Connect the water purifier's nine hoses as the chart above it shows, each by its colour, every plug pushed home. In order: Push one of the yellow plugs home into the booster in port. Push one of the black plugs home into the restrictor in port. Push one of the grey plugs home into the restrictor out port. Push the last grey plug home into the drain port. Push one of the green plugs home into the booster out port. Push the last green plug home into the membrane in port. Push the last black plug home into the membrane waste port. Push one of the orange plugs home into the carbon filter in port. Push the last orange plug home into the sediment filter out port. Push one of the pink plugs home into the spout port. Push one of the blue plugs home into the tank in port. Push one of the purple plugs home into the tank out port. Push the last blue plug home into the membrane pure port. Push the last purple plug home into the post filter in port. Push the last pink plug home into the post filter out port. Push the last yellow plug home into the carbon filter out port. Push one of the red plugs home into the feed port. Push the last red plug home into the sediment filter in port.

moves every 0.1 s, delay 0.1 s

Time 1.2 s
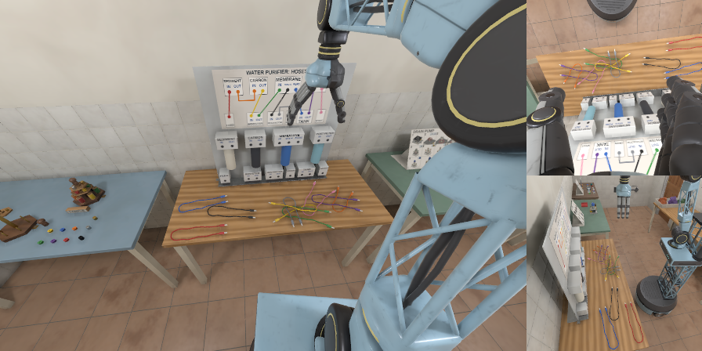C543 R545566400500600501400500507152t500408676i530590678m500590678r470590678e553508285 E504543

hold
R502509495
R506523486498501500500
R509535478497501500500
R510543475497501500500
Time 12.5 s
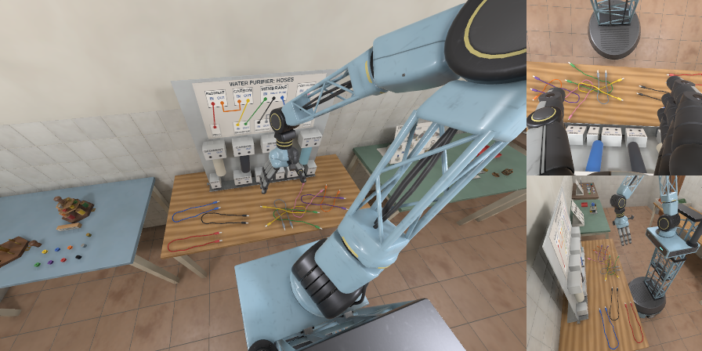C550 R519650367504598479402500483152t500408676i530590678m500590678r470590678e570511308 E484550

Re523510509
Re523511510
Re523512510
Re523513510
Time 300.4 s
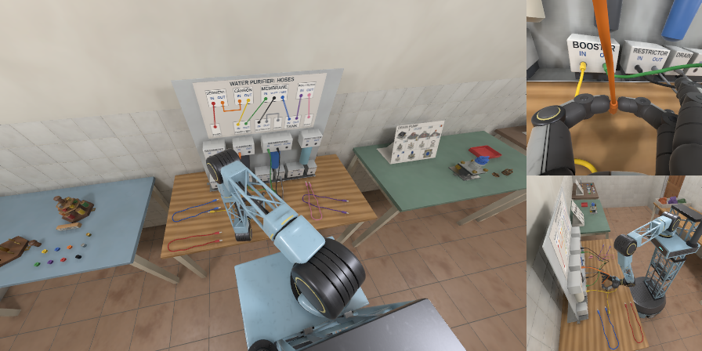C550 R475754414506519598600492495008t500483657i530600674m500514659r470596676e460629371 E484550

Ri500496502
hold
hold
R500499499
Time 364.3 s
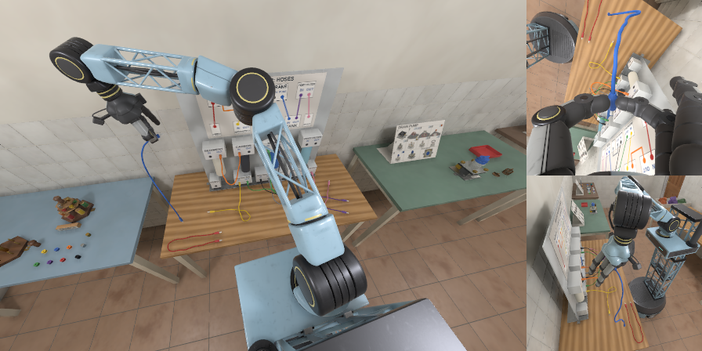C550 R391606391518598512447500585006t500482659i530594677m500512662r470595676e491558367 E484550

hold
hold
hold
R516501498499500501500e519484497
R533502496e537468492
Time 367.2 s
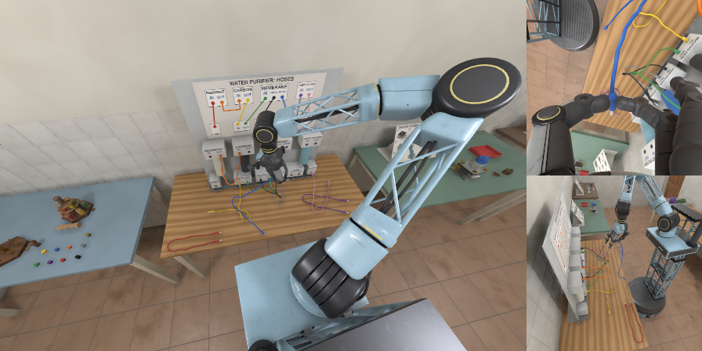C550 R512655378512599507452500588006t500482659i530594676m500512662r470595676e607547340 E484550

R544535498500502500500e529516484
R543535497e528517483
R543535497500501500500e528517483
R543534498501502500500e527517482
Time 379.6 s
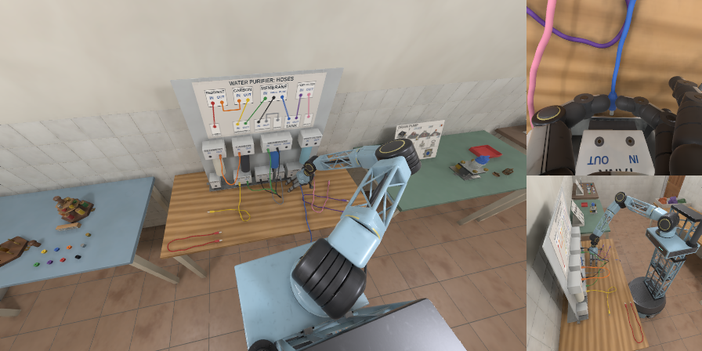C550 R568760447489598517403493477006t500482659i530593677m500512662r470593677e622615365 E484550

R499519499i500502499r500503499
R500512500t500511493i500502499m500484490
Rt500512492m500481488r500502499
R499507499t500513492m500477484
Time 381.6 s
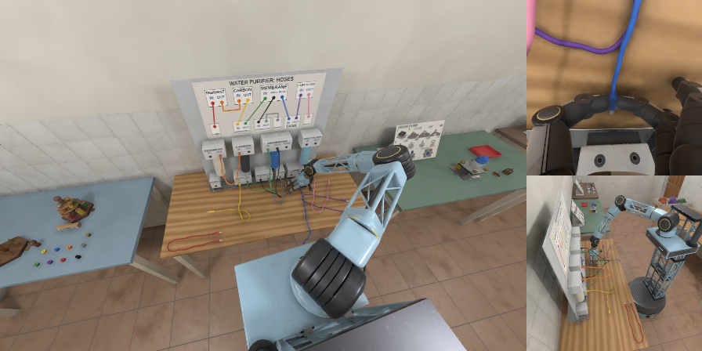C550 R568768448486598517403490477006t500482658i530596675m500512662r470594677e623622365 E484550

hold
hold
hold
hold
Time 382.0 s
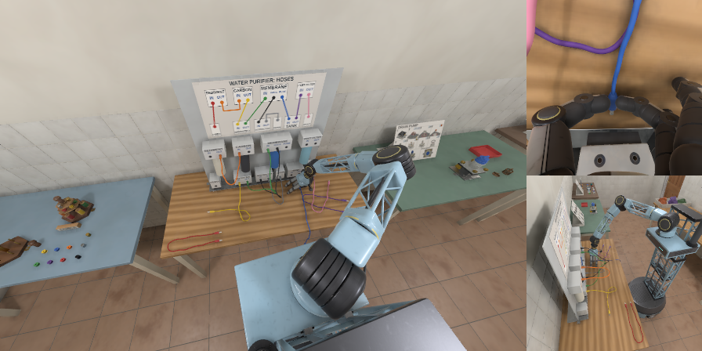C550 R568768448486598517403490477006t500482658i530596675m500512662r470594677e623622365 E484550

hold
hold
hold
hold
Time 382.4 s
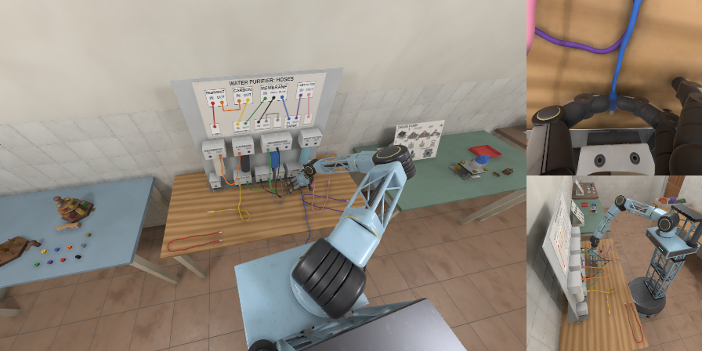C550 R568768448486598517403490477006t500482658i530596675m500512662r470594677e623622365 E484550

hold
hold
hold
hold
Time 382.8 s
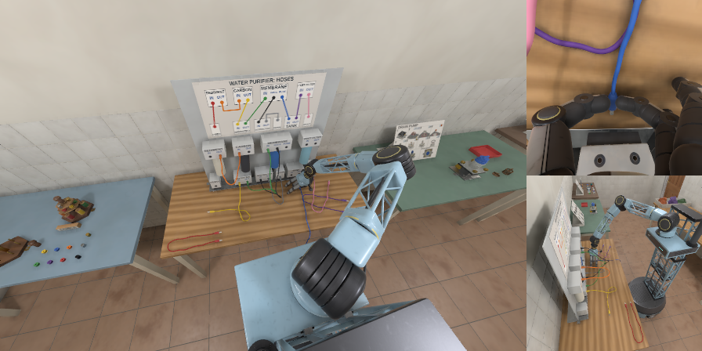C550 R568768448486598517403490477006t500482658i530596675m500512662r470594677e623622365 E484550

hold
hold
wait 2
Rt500517489m500471479
R500503500501500499500t500509495i500499501m500485491
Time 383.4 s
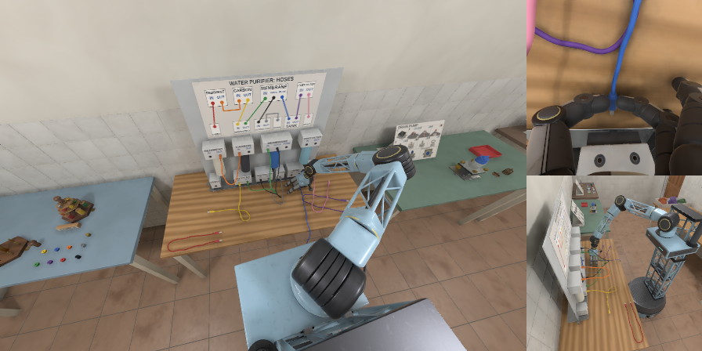C550 R568768448486598517403490477006t500482658i530596675m500512662r470594677e623622365 E484550

R501501500501500500500t500499500i500500501m500499500
R501500500501500499500i500501500m500501500
Rt500499500i500500499
R500499500t500499500i500501499m500502500
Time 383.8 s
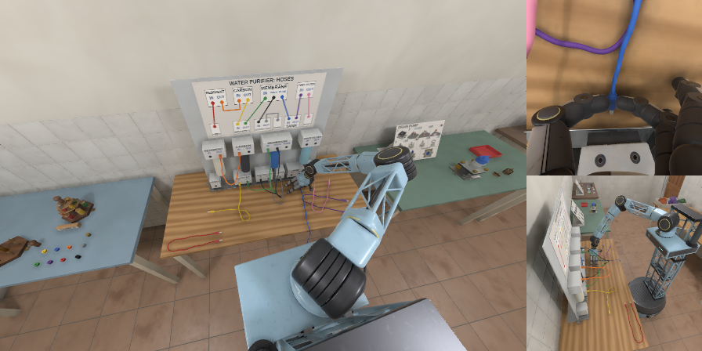C550 R569768447485597516403489477007t500481659i530597675m500512662r470594677e623622364 E484550

R501499500501501499500t500498500m500502500r500502499
R501501497503502499500t500494500i500504498m500506500r500506497
R500503493505504499500t500493500i500513493m500509499r500516491
R500505491506505499500t500495499i500521487m500507498r500517490e498490501
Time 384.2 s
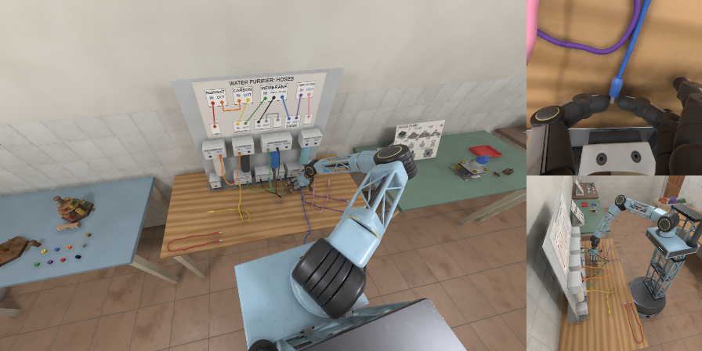C550 R569768447486597519403490478012t500479658i530599674m500515662r470596676e623620364 E484550

R500505492506504499500t500499499i500518489r500516490e497492502
R500505495t500501500i500513490m500501499r500514490e497494502
R499504498t500502500i500511491r500511492
Ri500505495r500509493
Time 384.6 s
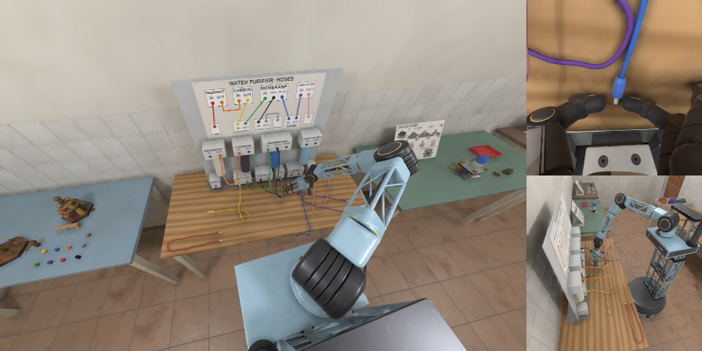C550 R569769444488596526402493483022t500476657i530620661m500521660r470615664e622616365 E484550

Rt500501501i500502498
hold
Rt500501502
hold
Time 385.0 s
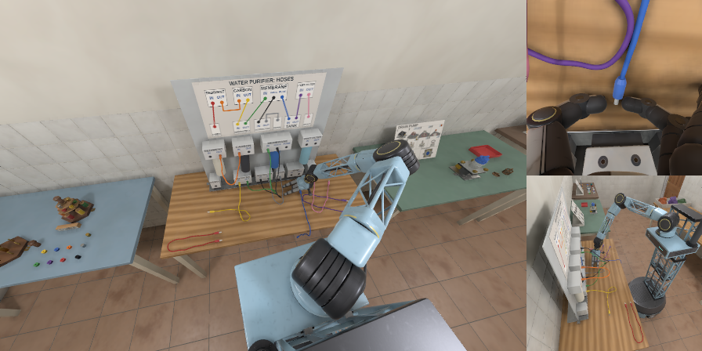C550 R569770444489596527402493483021t500477657i530624657m500521660r470624658e621616366 E484550

hold
Rt500500502
hold
hold
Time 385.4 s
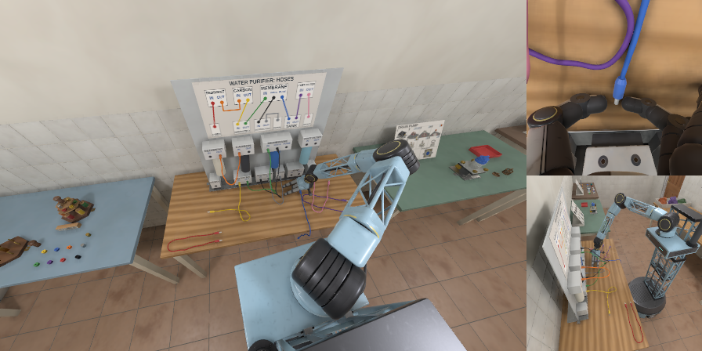C550 R569769444489596527402494483020t500478657i530624657m500521660r470624657e621616366 E484550

hold
Rt500499502
hold
hold
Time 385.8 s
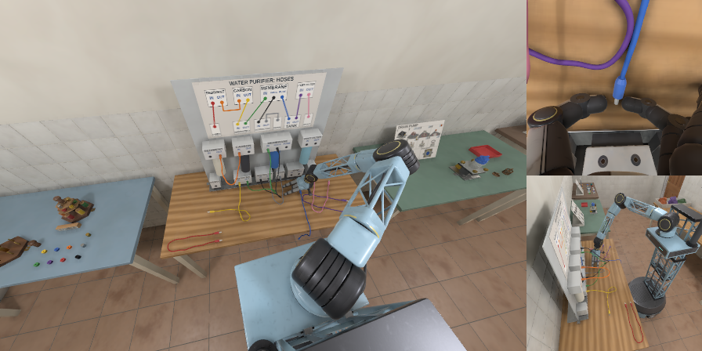C550 R569769444489596527402494483020t500478657i530624657m500521660r470624657e621616366 E484550

hold
hold
hold
hold
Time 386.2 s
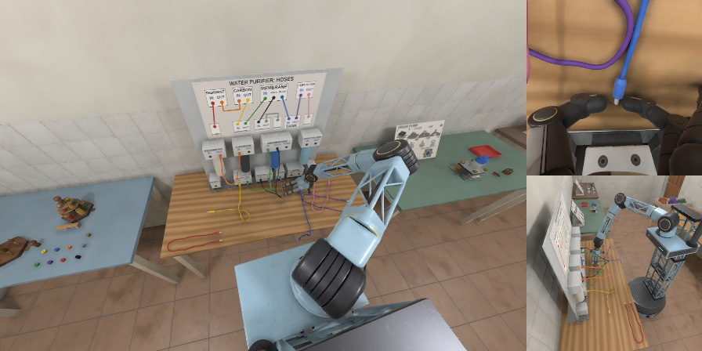C550 R569769444489596527402494483020t500477658i530624657m500521660r470624657e621616366 E484550

Rt500498503
hold
hold
hold
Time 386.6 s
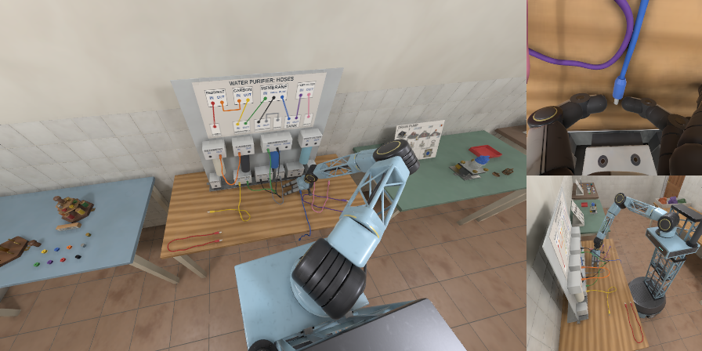C550 R569769444489596527402494483021t500477658i530624657m500521660r470624657e621616366 E484550

hold
Rt500498502
hold
hold
hold
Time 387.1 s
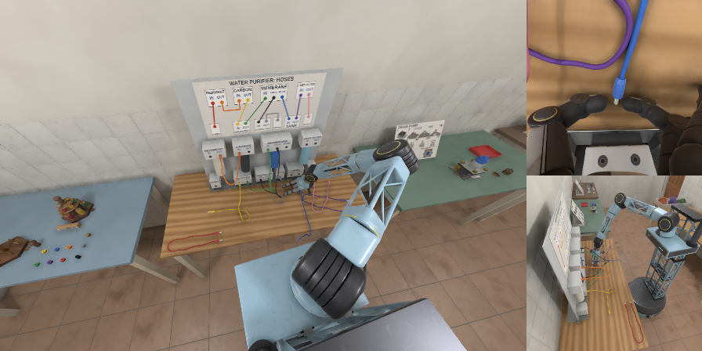C550 R569769444489596526402494483021t500477658i530624657m500521660r470624657e621616366 E484550

R499498495500502501500t500497502m500501500
R498493489500504501500t500496502
R498493482500506501500
R498497478500506500500t500500499
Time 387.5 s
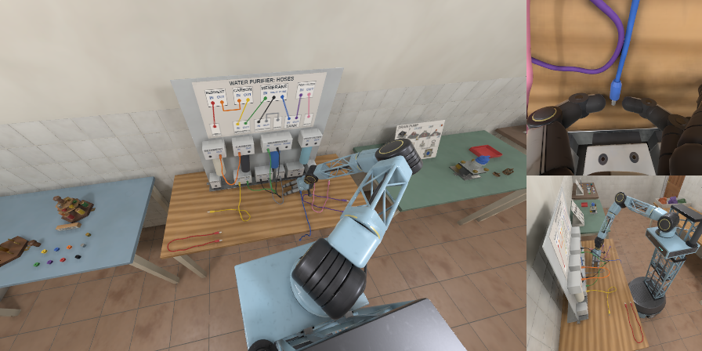C550 R569768441490596527401493486023t500475660i530624657m500522660r470624657e622614364 E484550

R499506484500504500500t500501498
R500511494500502500500e506514496
R499509499e502510499
Re500503500
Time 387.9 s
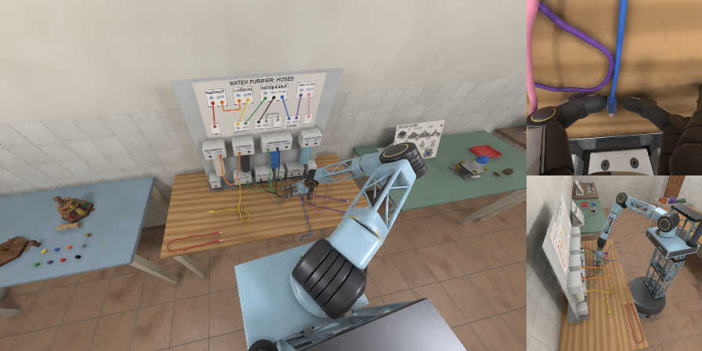C550 R568769436491596528401493492023t500476657i530624657m500522660r470624657e626616362 E484550

hold
R499503499t500500502
hold
R500501499
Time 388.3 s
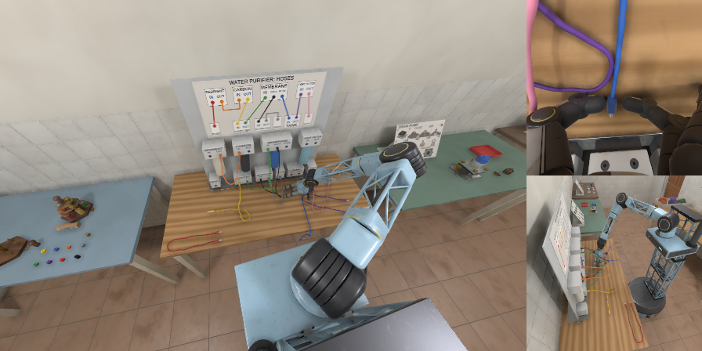C550 R568769436492596528401494492023t500476657i530624657m500522660r470624657e625615362 E484550

R500499498
R501499498t500499502
R501500498
R501502499
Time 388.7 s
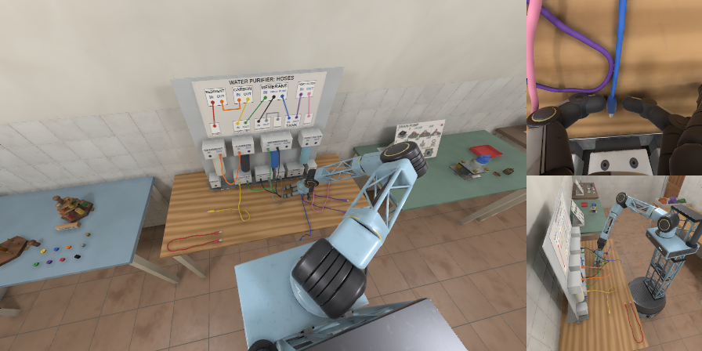C550 R568768435491596528401493492023t500476658i530624657m500522660r470624657e626615361 E484550

R501504499
R500505499
hold
hold
Rt500500501m500498500
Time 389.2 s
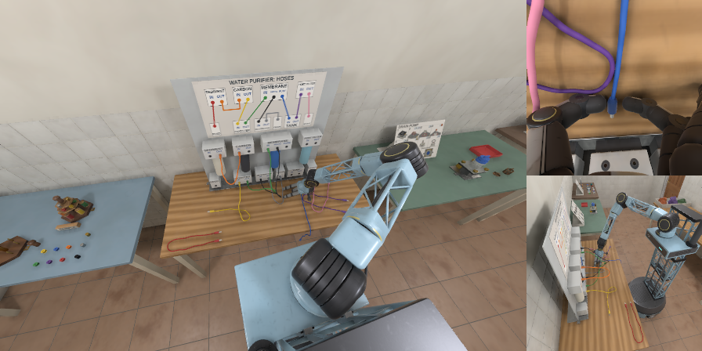C550 R569769435492596528401494492022t500476657i530624657m500522660r470624657e626615361 E484550

Rt500504501m500495500
Rm500495500
Rm500495500
Rt500503501m500495500
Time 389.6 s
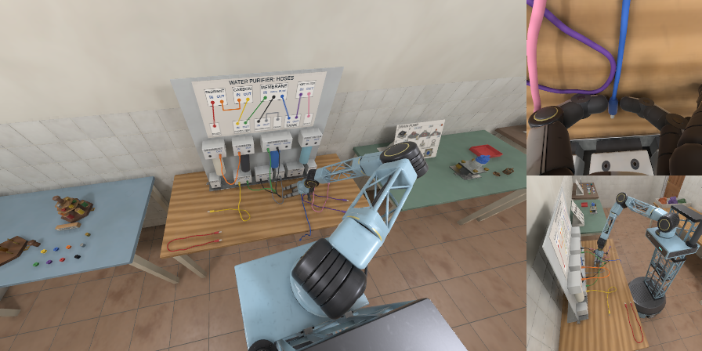C550 R569769435492596528400494492016t500479657i530624657m500518660r470624657e626615361 E484550

R499503500500499501500m500495500
Rt500503501m500495500
R498503500500500501500t500501499i500500501m500495497
Rt500508496i500496503m500484491r500496504
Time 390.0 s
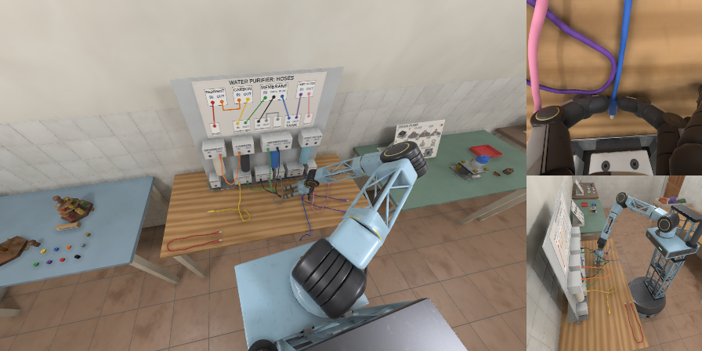C550 R569769435492596528401494491010t500481657i530624657m500514661r470624657e626615361 E484550

Rt500515492i500493506m500475483r500493506
Rt500517491i500493506m500473481r500493506
Ri500492506r500492506
Ri500492506m500473482r500492506
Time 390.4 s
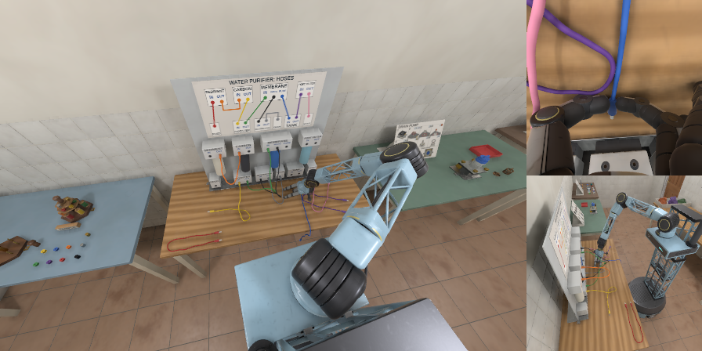C550 R569769435491596527401493491007t500482656i530619661m500512659r470618663e626615361 E484550

Rr500492506
Ri500492506r500492505
R500501500r500493505
R501493498
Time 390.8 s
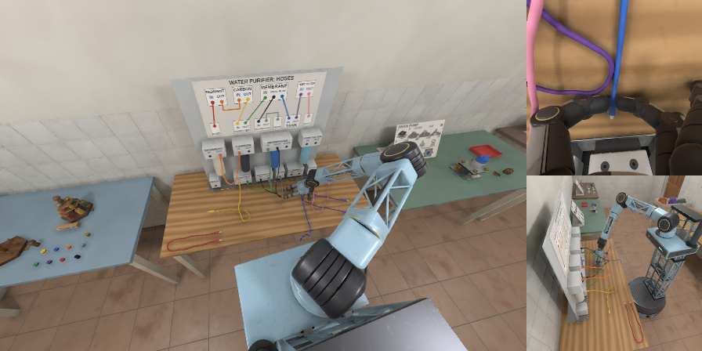C550 R569769435490596527401492492006t500482656i530617663m500512660r470610669e626615361 E484550

R503484496500500500500i500492505r500495503e505488494
R503480497498499504500t500515492i500492505m500475483r500501499e508486490
R501481500496498508500t500512494i500492505m500480487r500501499e512491486
R500482503495497509500t500509496i500492505m500485491r500497501e518504481
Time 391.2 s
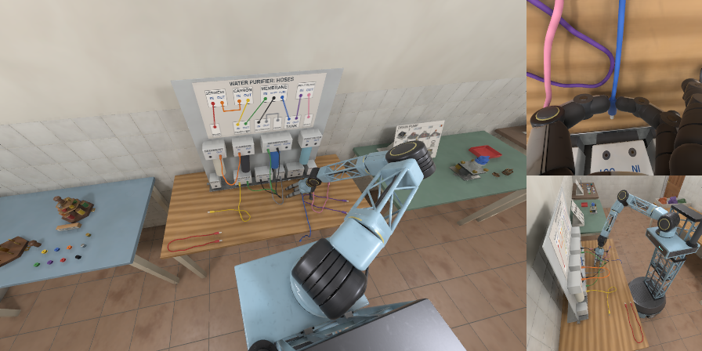C550 R569764433488596526401490491006t500482657i530608669m500512660r470604673e628611359 E484550

R498481506495497510500t500510495i500492505m500483489e524519476
R494484509495496513500t500512493i500493504m500480487e528538471
R490487513494495515500t500514492m500477485r500496502e523550475
R489487515494495516500t500516491i500498501m500475483r500496502e515550481
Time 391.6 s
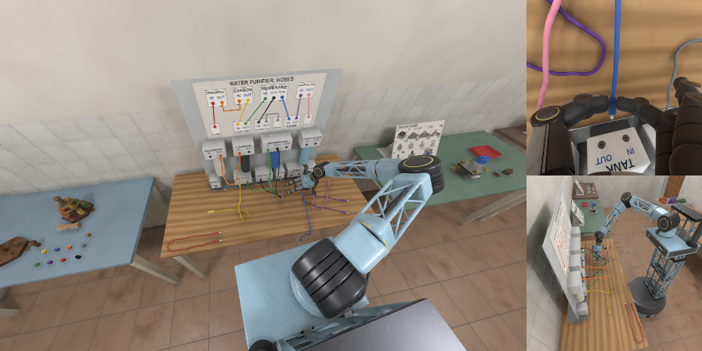C550 R567756436469594517405471487006t500482657i530598675m500511660r470601674e637619349 E484550

R486489520494495517500t500517490m500474481e503545494
R483495529494494517500t500518490m500472481
R483501534494494514500r500498501
R487505531497497508500
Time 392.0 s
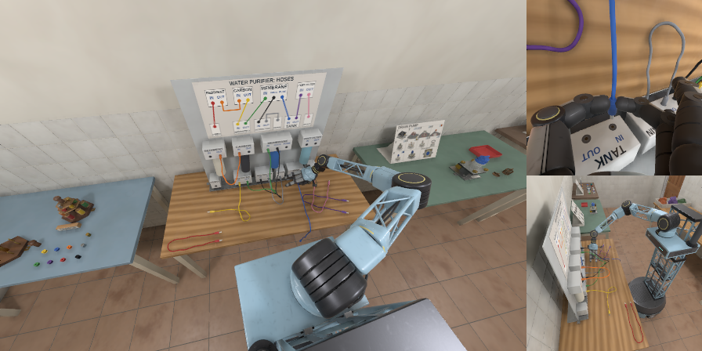C550 R562752444449586507414451483006t500482657i530597676m500512660r470597676e639639346 E484550

R493505522499499503500
R497503510
hold
R500500501501501500500
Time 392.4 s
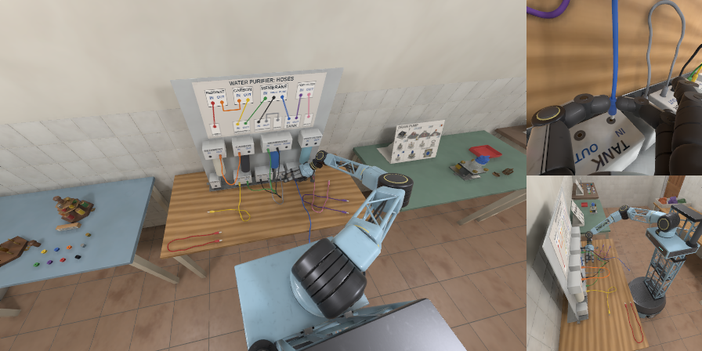C550 R558753453443582502419444482006t500482657i530597676m500512660r470596676e632648353 E484550

hold
hold
hold
hold
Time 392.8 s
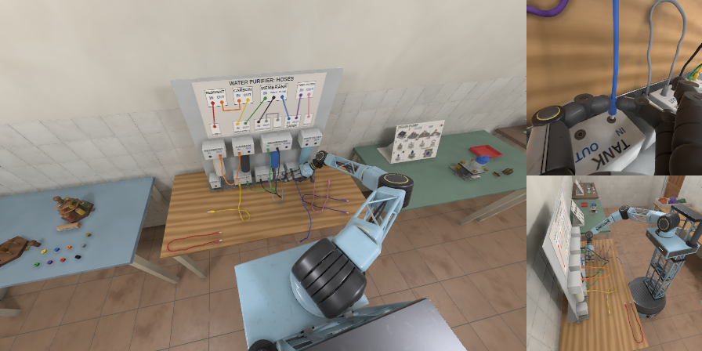C550 R558753453443582503419444483006t500482657i530597676m500512660r470596676e632648353 E484550

hold
hold
hold
Ri500511493m500472479r500511494
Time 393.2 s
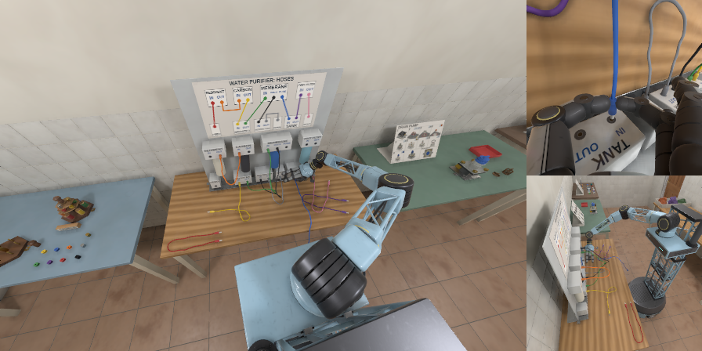C550 R558753453443582503419444483006t500482657i530597676m500512660r470596676e632648353 E484550

Ri500517490r500517490
Ri500516490r500516490
Ri500516489r500516489
Ri500513490r500515488
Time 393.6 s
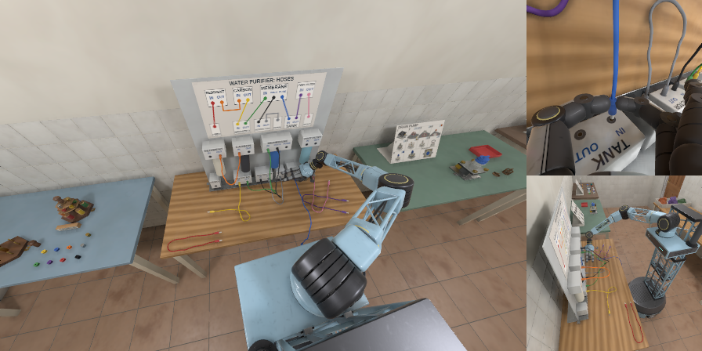C550 R558753453443582503419444483006t500482657i530613666m500512660r470612667e632648353 E484550

Ri500511490r500512490
hold
Ri500505495
hold
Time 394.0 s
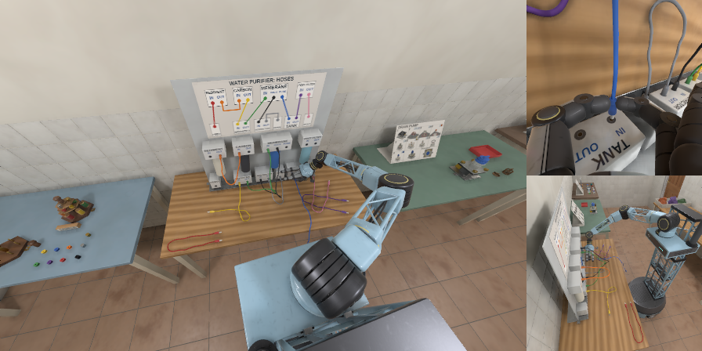C550 R558753453443582503419444483006t500482657i530622660m500512660r470625656e632648353 E484550

hold
hold
hold
R498502503500501500500
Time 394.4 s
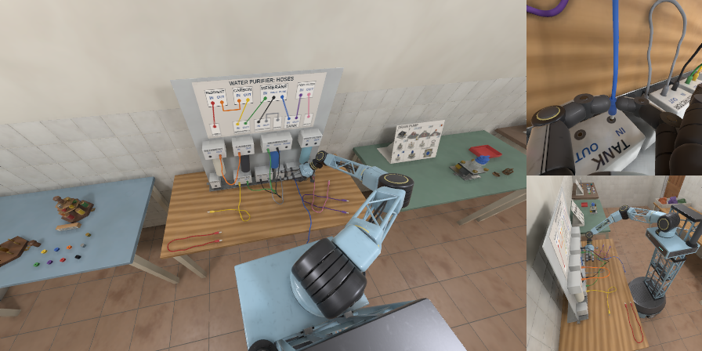C550 R558753453443582503419444483006t500482657i530624658m500512660r470626656e632648353 E484550

R496503506500502499500
R495503506500503499500
R496503505
R497503505500501500500
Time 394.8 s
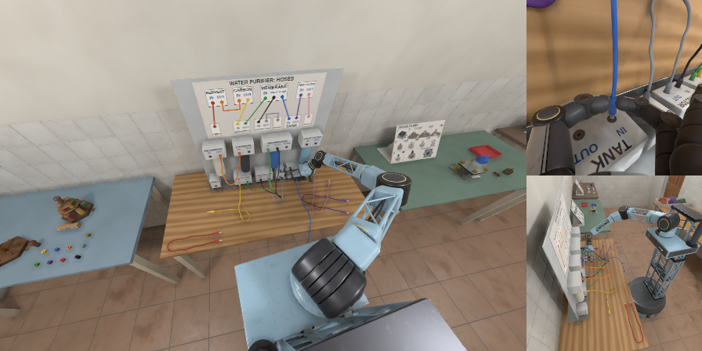C550 R557755455443582505418444485006t500482657i530624658m500512660r470626656e631648354 E484550

R496504505
R496504505
R497503504
R498500506
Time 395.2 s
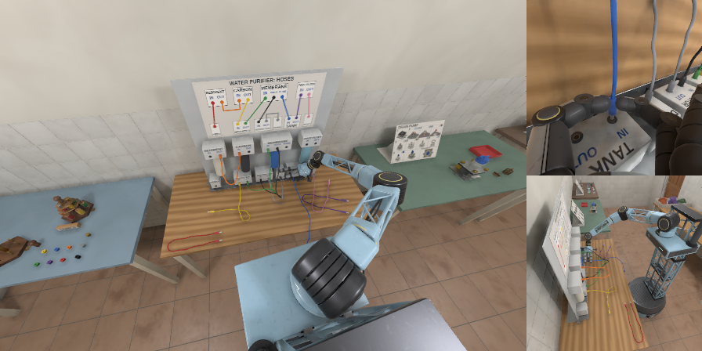C550 R555756457443582505418444486006t500482657i530624658m500512660r470626656e629649356 E484550

R499499508
R498499512
R497500515
hold
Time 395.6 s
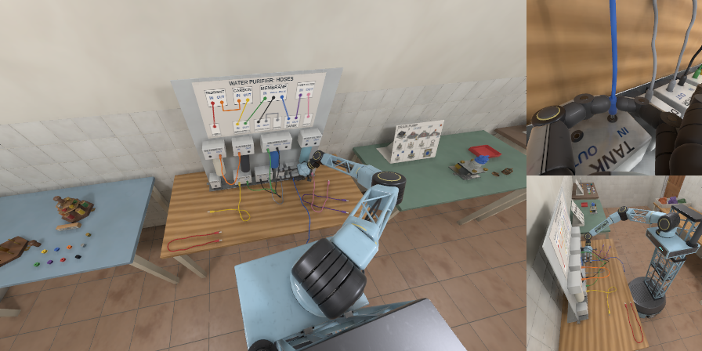C550 R555756459443582505418444486006t500482657i530624658m500512660r470626656e628649358 E484550

R498499511
hold
hold
hold
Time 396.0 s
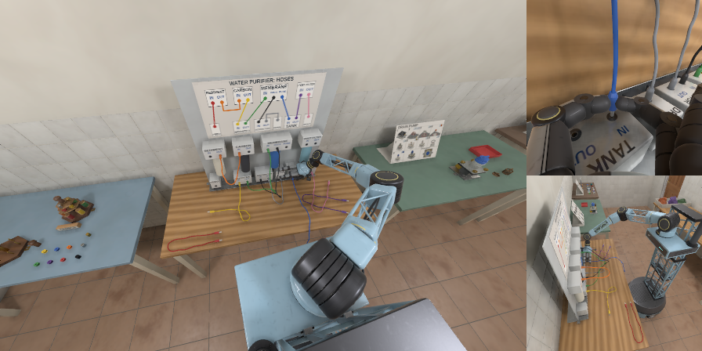C550 R555756460443582504418444485006t500482658i530624658m500512660r470626656e626650359 E484550

R500499504e500503499
R500500500500500500500
R500500499
R500499498499500499500
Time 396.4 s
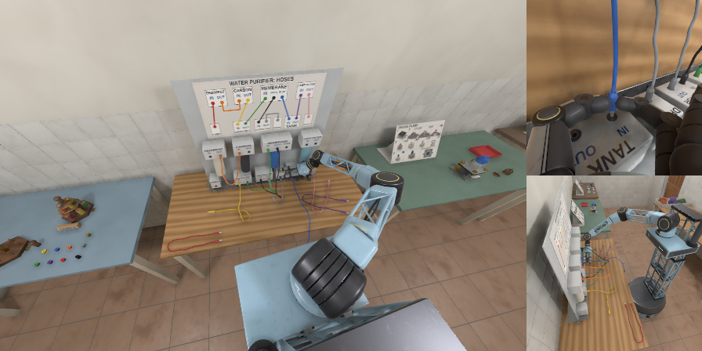C550 R555757459443582504418444486006t500482658i530624658m500511660r470626656e627651357 E484550

hold
R501499500499501500500
R501499500
hold
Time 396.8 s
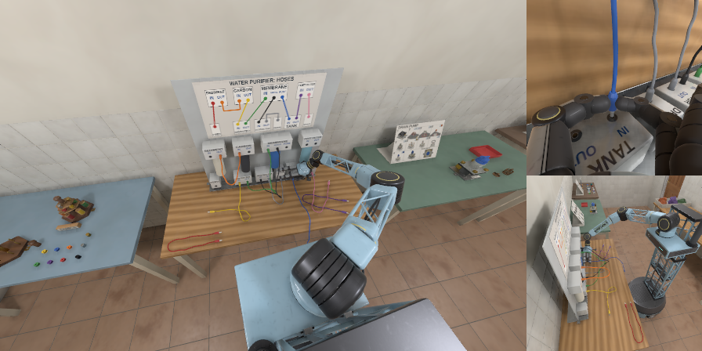C550 R555757459444583504418445487006t500482658i530624658m500511660r470626656e627650358 E484550

hold
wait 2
R499500501
R499500503
R499500503
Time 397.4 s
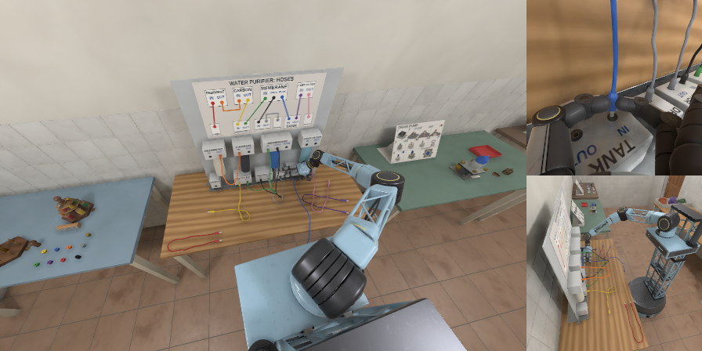C550 R555756459444583504418445487006t500482658i530624658m500511660r470626656e627650358 E484550

R500499503
R501498503
R501498503
R501498503
